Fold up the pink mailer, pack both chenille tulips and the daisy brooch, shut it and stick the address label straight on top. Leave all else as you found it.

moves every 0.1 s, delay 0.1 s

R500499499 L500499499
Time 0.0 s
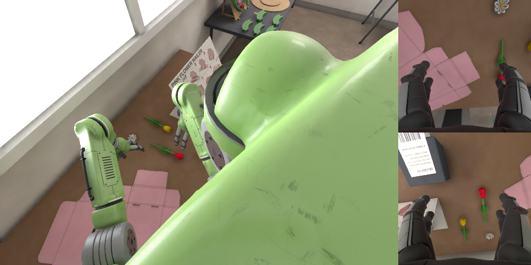C561 R490669342500600500442500418126t518426647i518574647m482574647r482426647e521629275 L426669310500600500558500582126t518574647i518426647m482426647r482574647e449621238 E445561

E509499
E532496
E566493
E600489
E626486
E639485
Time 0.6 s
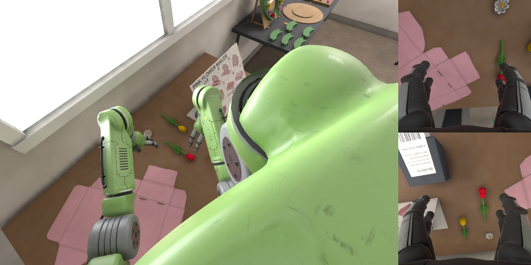C560 R513669341500600500427500432126t518426647i518574647m482574647r482426647e529629269 L443669323500600500573500568126t518574647i518426647m482426647r482574647e451622248 E457560

E637485
E619487
E589490
hold
hold
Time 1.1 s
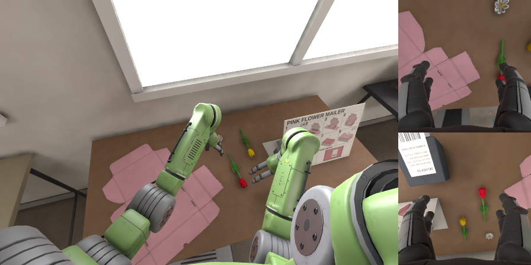C556 R577671309500600500400500491126t518426647i518574647m482574647r482426647e546630243 L511670338500600500600500509126t518574647i518426647m482426647r482574647e471623274 E495556

hold
hold
hold
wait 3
Re501503501
Re500508501
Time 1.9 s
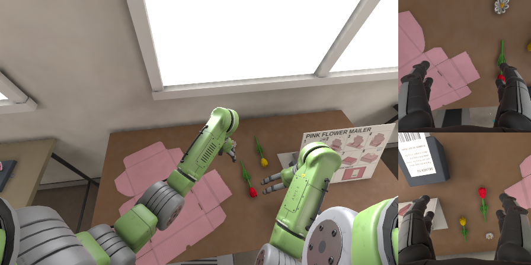C555 R583671302500600500400500500126t518426647i518574647m482574647r482426647e546631239 L520671337500600500600500500126t518574647i518426647m482426647r482574647e475623276 E500555

hold
L499499499
hold
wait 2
B496499501
B486497503
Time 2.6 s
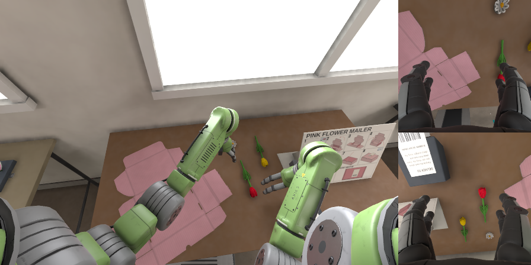C555 R583670303500600500400500500126t518426647i518574647m482574647r482426647e547631239 L520670336500600500600500500126t518574647i518426647m482426647r482574647e475623276 E500555

B474494507
B463491510
B453489512
B444487513
B438486515
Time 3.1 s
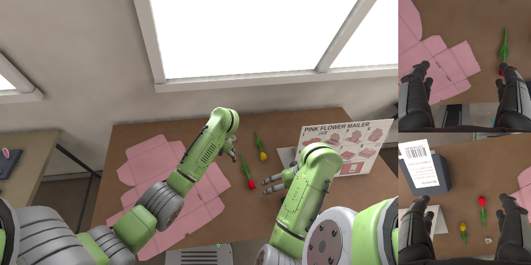C555 R583670301500600499400500500126t518426647i518574647m482574647r482426647e547631237 L520670335500600500600500500126t518574647i518426647m482426647r482574647e475623273 E500555

B434484517
B433484518
B433484517
B436485516
R499500499 B440486515
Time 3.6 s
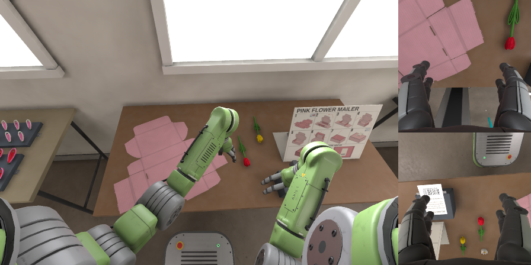C555 R583670303500600500400500500126t518426647i518574647m482574647r482426647e547631236 L520670336500600500600500500126t518574647i518426647m482426647r482574647e475623272 E500555

B447488514
B456490511
B466492509
B477495506
B489498503
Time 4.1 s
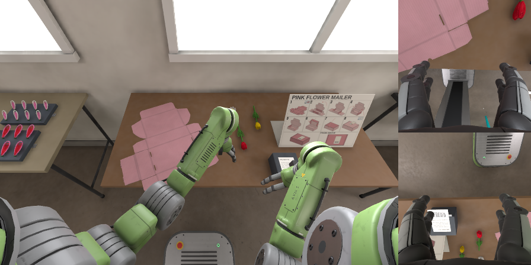C555 R583670303500600500400500500126t518426647i518574647m482574647r482426647e547631240 L519670337500600500600500500126t518574647i518426647m482426647r482574647e474623276 E500555

hold
hold
hold
hold
hold
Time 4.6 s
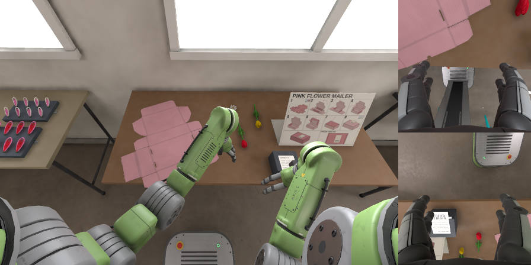C555 R583670302500600499400500500126t518426647i518574647m482574647r482426647e547631238 L520670336500600500600500500126t518574647i518426647m482426647r482574647e475623275 E500555

hold
hold
hold
hold
R519501502497497491500t500503500i500498500m500498500r500502500e503498505 L479498523509494504500
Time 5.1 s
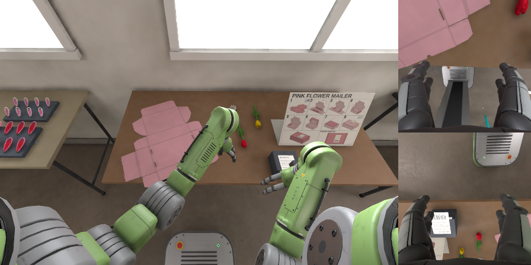C555 R583670303500600500400500500126t518426647i518574647m482574647r482426647e546631239 L520670337500600500600500500126t518574647i518426647m482426647r482574647e474623276 E500555

R539502505495495481500t500509503i500487504m500487504r500513504e506498511 L459496545519488508500
R551499509493493475500t500502500i500498500m500498500r500502500e509502516 L445491558525484511500e493505501
R554494513493491472500t500503499i500497499m500497499r500503499e506502511 L440485561528483511500t500497500i500503500m500503500r500497500e489509501
R556485519493490470500 L435476563531483511500t500491503i500514504m500514504r500486504
R556479525493488468500t500505499i500496499m500496499r500504499 L431469561534483512500t500498500i500502500m500502500r500498500
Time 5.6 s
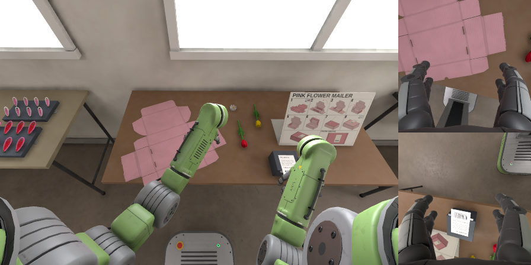C555 R603670306530595492405529489121t518431647i518568648m482568648r482432648e550630245 L500666359484595528597510522126t518573647i518427647m482427647r482573647e471624277 E500555

R554470533494486466500 L429459558536485512500t500490503i500515504m500515504r500485504
R550463540494484465500t500506500i500494500m500494500r500506500 L430452553537487511500t500480503i500531503m500531503r500469503
R543455549495482465500t500508500 L432444547538490511500t500503499i500495498m500495498r500505498
R534449557495479464500t500505500i500494500m500494500r500506500 L436438541538493511500t500507497i500489496m500489496r500511496
R522444567495476464500t500508500 L443434533538497511500
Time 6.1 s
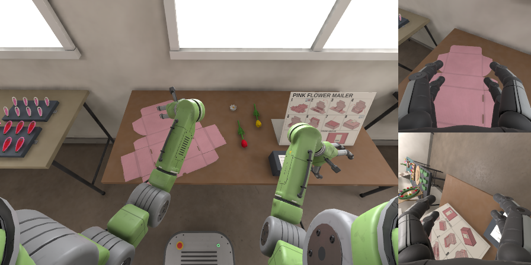C555 R631653324578563496441571463107t518439647i518562647m482562647r482439647e554632256 L464644389457559569586504550090t518556651i518451652m482451652r482549652e464629277 E500555

R510441575495474464500t500507500i500494500m500494500r500506500 L450432526537500511500
R495441582495472465500t500507500i500491500m500491500r500509500 L460433519535505511500
R480443588494469466500t500506500i500494500m500494500r500506500 L469436513532509511500
R463448591493467467500t500505500i500496500m500496500r500504500 L479444507527514511500
R448454592492465468500t500505500i500494500m500494500r500506500 L488452503522517512500t500497500i500502500m500502500r500498500
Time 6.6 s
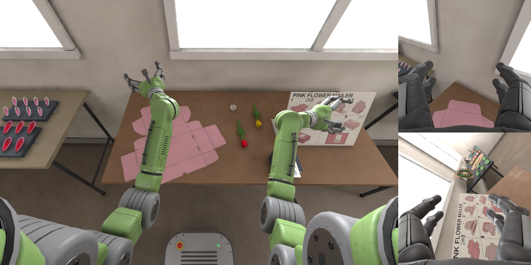C555 R636626359595515528503583444088t518449647i518553647m482553647r482447647e556631270 L442612403453507588587490547120t518568647i518432647m482432647r482568647e456633275 E500555

R433464590490463470500t500505500i500496500m500496500r500504500 L496464500517520512500t500493501i500507502m500507502r500493502
R426473583490464473500t500506500i500494500m500494500r500506500 L502475498512521511500t500482502i500524504m500524504r500476504
R439485557492472480500t500507500i500496500m500496500r500504500 L503488497506516508500t500498500i500505501m500505501r500495501
R459494532494481488500i500495500m500495500r500505500 L502495495502510505500t500488501i500521501m500521501r500479501
R471499518496487493500t500499500i500495500m500495500r500505500 L502500497500507503500t500509498i500488497m500488497r500512497
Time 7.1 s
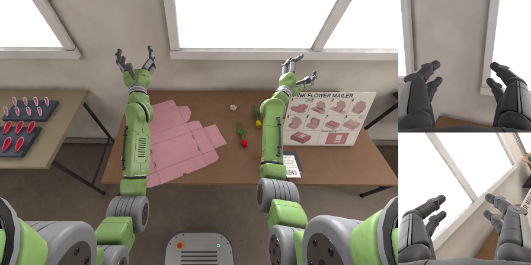C555 R604606407559481578573552457072t518458647i518546647m482546647r482454647e556628282 L440592404486473595599498514093t518555648i518447650m482447650r482553650e450632270 E500555

R475499515496489494500t500501500i500495500m500495500r500505500 L503501498500506503500
R475500516496489493500t500502500 L502501497500506502500
R475500517496490493500t500514498i500483497m500483497r500517497 L500500495500505502500t500504499
R474500516496490494500t500501500i500498500m500498500r500502500 L501499495499505502500
R469502517495488493500t500508499i500488498m500488498r500512498 L503502496498507503500e497478498
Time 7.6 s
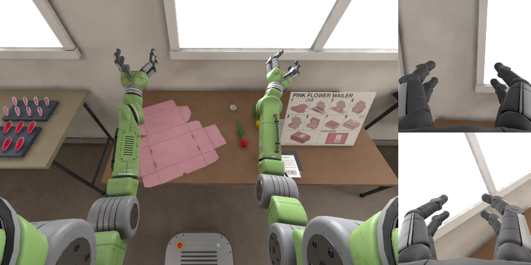C555 R590606417541481589586540469058t518463646i518538647m482538646r482462646e555626285 L441593404497473596600502503112t518564647i518436647m482436647r482564647e449614266 E500555

R455507522492483490500t500497501i500503501m500503501r500497501e500493505 L503510495494510504500e496484497
R440513526489479487500e499496507 L503519493491512505500e495491496
R431516526487476485500t500500501i500501501m500501501r500499501e497498509 L501526491488513505500t500498500e495496495
R423522524485473482500 L498531488485512504500t500491502i500509502m500509502r500491502
R414527521483469481500t500501500i500499500m500499500r500501500e493419524 L495534486483511504500t500498500i500501500m500501500r500499500e495500495
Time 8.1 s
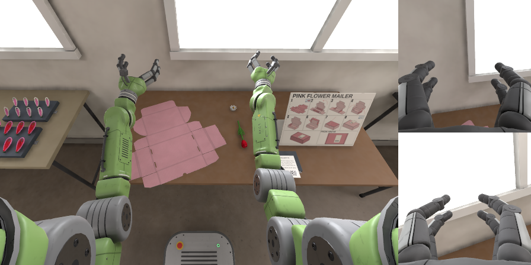C555 R569612428516490598597523487052t518466647i518534646m482534646r482466646e553624289 L443601401516484598599509486113t518565646i518435647m482435647r482565647e447608263 E500555

R402541510478463478500t500504500i500496500m500496500r500504500e495436515 L491541481479509503500t500495501i500508501m500508501r500492501e495508494
R385565499469457475500t500506499i500492499m500492499r500508499e488441523 L485553476474507503500t500484501i500524501m500524501r500476501e495512493
R383569490461455472500t500516496i500478494m500478494r500521494e486442526 L480552470472505503500t500471500i500542498m500542498r500458498e496505494
R396584477457458470500t500504500i500497500m500497500r500503500e485458524 L475556465470503502500t500506499i500495498m500495498r500505498e496506494
R426581466460467472500t500503501i500498501m500498501r500502501e487480520 L472555461470499502500t500512498i500484498m500484498r500516498e496511495
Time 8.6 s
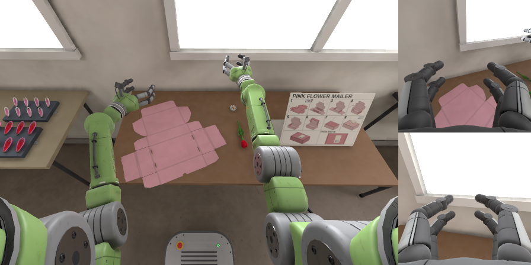C555 R534622435475509596597497525034t518474646i518524645m482524645r482476645e549603298 L438625390530523593595505468070t518545648i518459649m482459649r482541649e445610259 E500555

R457554466471476477500t500500501i500501502m500501502r500499502e490493514 L470549459470497502500t500513498i500479498m500479498r500521498
R474536468478481482500t500511496i500484495m500484495r500516495e492500511 L470544457472495502500t500504498i500489498m500489498r500511498
R481529468481483484500t500504501i500497501m500497501r500503501e491501511 L471537456474494502500
R490522475486488488500t500502501i500500501m500500501r500501501 L479527465480495501500t500503500
R496510487493494494500t500505499i500492498m500492498r500507498 L490512483
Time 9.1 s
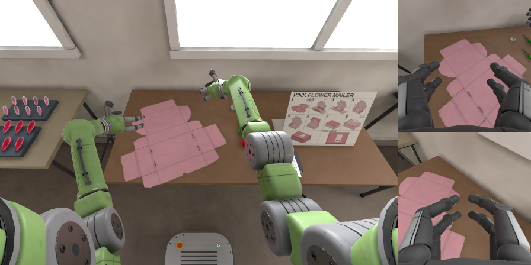C555 R509651417455566560572487569013t518484644i518513644m482513644r482487643e544598303 L422650369524566571596493474097t518557646i518443647m482443647r482557647e444609255 E500555

R500502496497499498500t500520491i500472486m500472486r500528486
Rt500499501i500503501m500503501r500498501
L502498500
Rm500512505
hold
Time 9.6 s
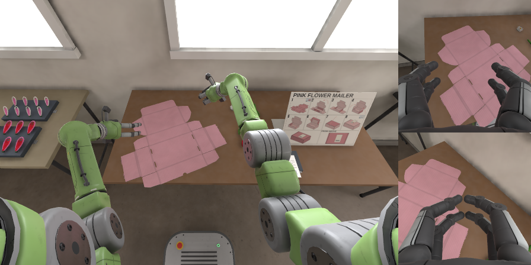C555 R507655414456572553568488573009t518486645i518511644m482512644r482488644e543597305 L419654365522572566597491477100t518558646i518442646m482442646r482558646e444609255 E500555

Ri500502501
R500498498m500501500 L502498498
R501498498
hold
R501499498
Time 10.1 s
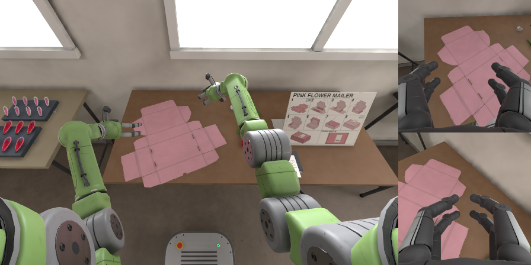C555 R507654414456572553568488573020t518482647i518518647m482518647r482483646e543597304 L420653364522572566597491477101t518558646i518442646m482442646r482558646e444609255 E500555

hold
hold
R500502499e500503502 L500502499e499507502
R500509499e500509502 L500509499e499513502
R501517499e500517502 L501517499e500519501
R501522499e500523502 L501522499e500523501
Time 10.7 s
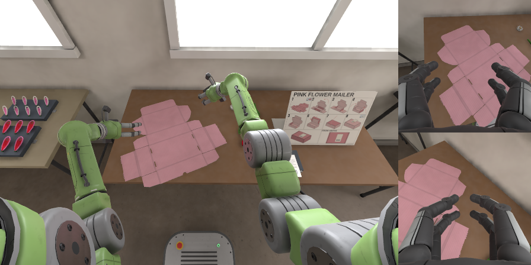C555 R507654414456572553568488573020t518482647i518518647m482518646r482483646e543597305 L420653364522572566597491477101t518558646i518442646m482442646r482558646e444610255 E500555

R501527499e500526502 L501528499e500526501
R500529499e500527502 L500529499e500527501
R500528499e500526502 L500528499e500526501
R500524498e500524501 L500523499e500524501
R501520498e500522501 L501521499e500523501
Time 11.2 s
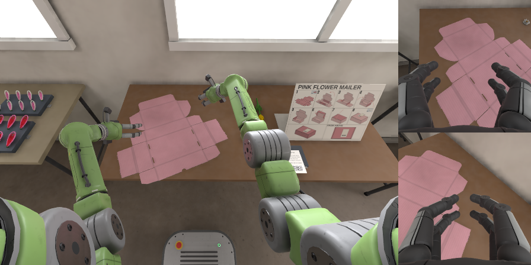C555 R507656414456572553568488573020t518482647i518518647m482518646r482483646e543598305 L420655364522572566597491477101t518558646i518442646m482442646r482558646e444611255 E500555

R501520499e500521502 L501520499e500522501
R501521499e500522502 L501521498e500522501
R500522499e500522502 L500521499e500522501
R500521499e500522501 L500521499e500523501
R500519499e500521501 L500519499e500522501
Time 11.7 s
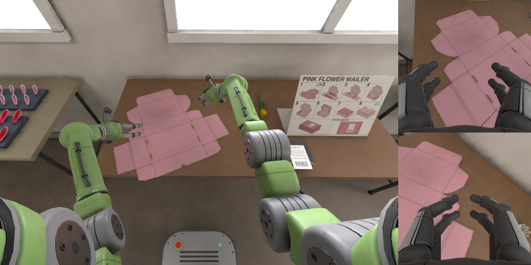C555 R507656414456572553568488573020t518482647i518518647m482518646r482483646e543598305 L420655364522572566597491477101t518558646i518442646m482442646r482558646e444611255 E500555

R501513499e500519501 L501514499e500520501
R501507498 L501507499
hold
hold
hold
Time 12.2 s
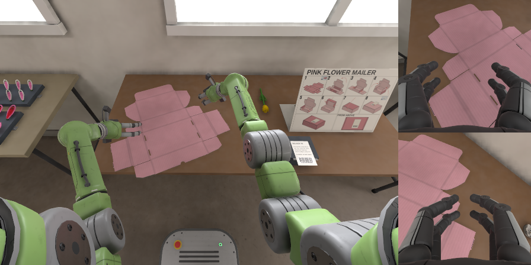C555 R507654414456572553568488573020t518482647i518518647m482518646r482483646e543598304 L420653364522572566597491477101t518558646i518442646m482442646r482558646e444610255 E500555

hold
R502518501 L501519502
R504536503 L501537505499500501500
R505543503 L501543506
R504535503500501501500 L501535505
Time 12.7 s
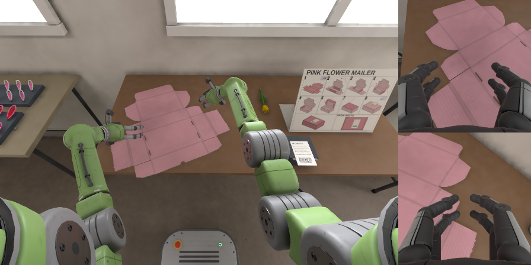C555 R508662415456572553568488573020t518482647i518518647m482518646r482483646e543600307 L420661366522572566597491477101t518558646i518442646m482442646r482558646e443613257 E500555

R503526500 L501526501
R502516498 L501517498501500500500
R501507498 L501509497
R501507497500500499500r500499501e500516497 Le499518501
Re500515496 L501508498498500499500e500517500
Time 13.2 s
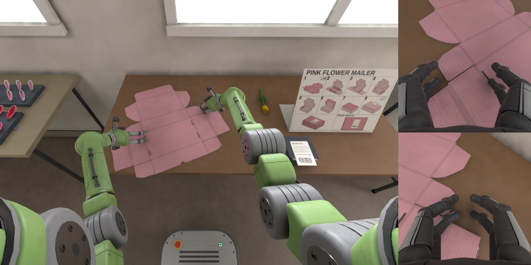C555 R509673416455571554568489572020t518482647i518518647m482518646r482483646e543603310 L420672368521571567597493477101t518558646i518442646m482443646r482558646e443617258 E500555

Lm500499501
Rr500498502
hold
R500506497r500497502 L502507498m500498501
R498504493 L506505496
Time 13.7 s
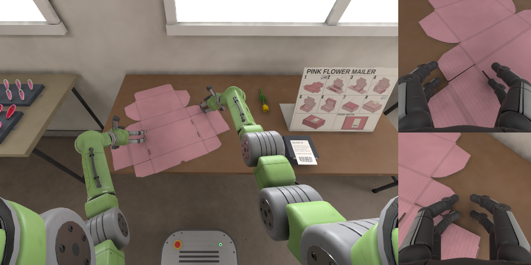C555 R509671417456571554568488572020t518482647i518518647m482518646r482483646e543605310 L420670368520572566597495476101t518558646i518442646m482443647r482558646e443620259 E500555

R497502487 L510503493
R498501479498499499500r500495502 L508502491497501498500
R500501473497499498500r500493502 L503502489496502498500
R501501469496500496500r500493502 L498502488494502499500m500506501
R502502465495500496500 L496502487493503500500m500506501
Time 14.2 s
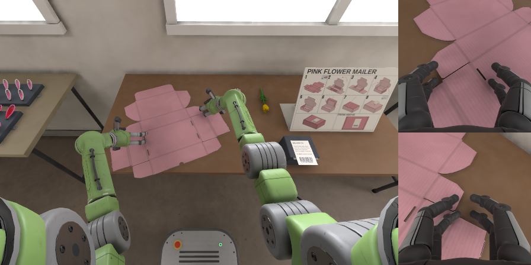C555 R509671408457574552568489573020t518482647i518518647m482518646r482484647e544608301 L422670364522574564596494475101t518558646i518442646m482438647r482558646e444619256 E500555

R502502461494500496500r500494501e500510470 L496503487493504501500m500506500
R502503459494499495500 L496503487493504501500
R502503458494499495500r500495501 L496503486492503501500m500504500
R501503457494500495500 L496503485492503502500
R501503457494500495500 L496503485492504502500
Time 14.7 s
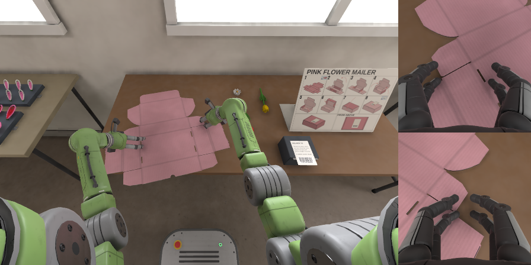C555 R510672389463581545567490574020t518482647i518518647m482518646r482482646e544613286 L420671359523581553595494469101t518558646i518442646m482443646r482558646e443617257 E500555

R501503458493500495500 L497503486492504502500
R500503458493500495500 L497503486493504502500m500501501
R500503458494500495500 L498503486493504502500
R500503460494499496500 L499503486493503502500m500500501
R499503462494499496500e502503477 L499503487493503502500e500503501
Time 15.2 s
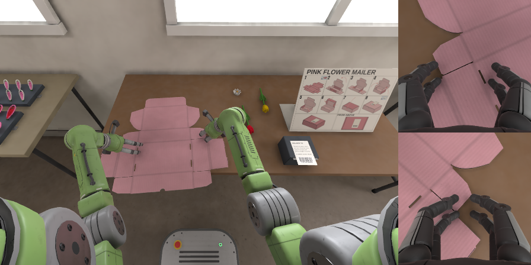C555 R510672368470588538567491574020t518482647i518518647m482518646r482482646e544613270 L418672352522588542593495463101t518558646i518442646m482443647r482558646e442615258 E500555

R500503467495500496500 L500503488494503502500e500506501
R500503472496500497500 L500503490495502501500e500505501
R500503482497500498500r500496502 L500503493497501500500m500500501
Rr500497502
Lm500499500
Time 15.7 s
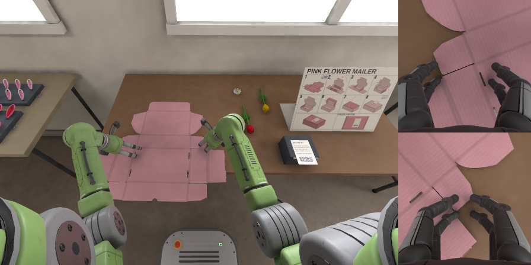C555 R510672356474591532566493575020t518482647i518518647m482518646r482482647e545613261 L418671348520591536591496459101t518558646i518442646m482443647r482558646e442615259 E500555

hold
R501500498500499500500 L501501498499500499500
R501488500502498502500e502504498 L504488497500504498500e499501501
R502476503504496504500r500497501 L507476495501508497500
R504477506507494508500r500501499 L510478492502513496500
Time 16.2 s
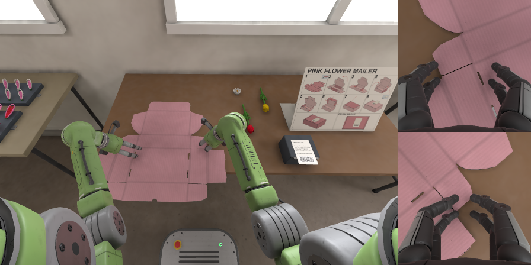C555 R510668355471590533565493576020t518482647i518518647m482518646r482479648e546612260 L419667348522591535590496456101t518558646i518442646m482442647r482558646e443614258 E500555

R505488506510491510500r500503499 L514489489503516495500
R505499506511490511500r500503499 L515498487504518494500
R505499507512490511500r500502499 L515500487504519494500
R505499507512491512500 L515500488504519495500
R505499507511491512500 L515500488504519495500
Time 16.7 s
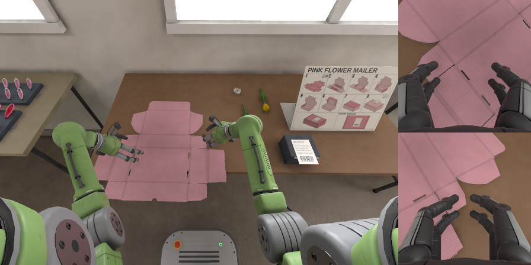C555 R511662360451577541554489584020t518482647i518518647m482518646r482482647e548615257 L426663342539586531572492431101t518558646i518442646m482442647r482558646e442613257 E500555

R505498507511491512500 L515499487504519494500
R504499507512491512500 L515499488503519494500
R504499507512491512500 L515500488503519495500
R504499507512490511500 L516500488504519495500
R505499507512490511500 L516500488504519495500
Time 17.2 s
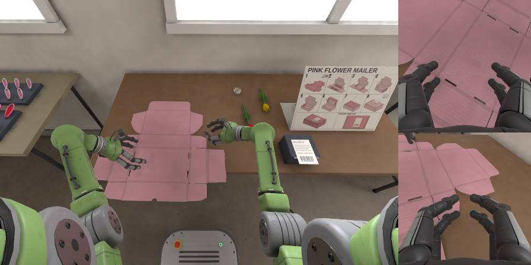C555 R513661364430555545542482589020t518482647i518518647m482518646r482482647e551620258 L434663336556580521544493411101t518558646i518442646m482442647r482558646e441612258 E500555

R504499507512490512500 L515499488504519494500
R504499507511491512500 L515500488504519494500
R504499508511491511500 L515500488504519495500
R504499508511491511500 L515503488504519495500
R504499508512490512500 L514507489503517495500
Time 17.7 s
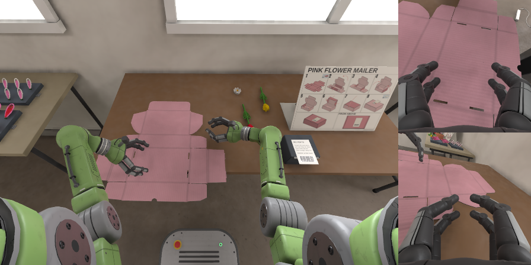C555 R514660367415533541533472590020t518482647i518518647m482518646r482482647e554624267 L442663330567574508515497401101t518558646i518442646m482442647r482558646e440611260 E500555

R504499507512490512500 L510516492502511497500
R504499508511491511500 L504520497
R503499508511491511500 L501515498
R503499507510491511500 L499505499501500499500
R502499505507494507500 L499504496505501497500
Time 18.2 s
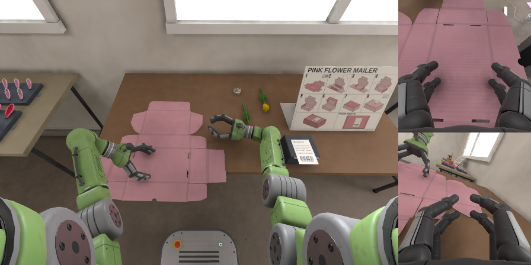C555 R515659372404504528524458588020t518482647i518518647m482518646r482482647e559625284 L446669327570571499498501400101t518558646i518442646m482442647r482559646e440613262 E500555

L498503495511501493500r500499501
L498502493515501492500
L498502492516501491500
L498502493516502491500
L498503494516503491500m500500499r500499501
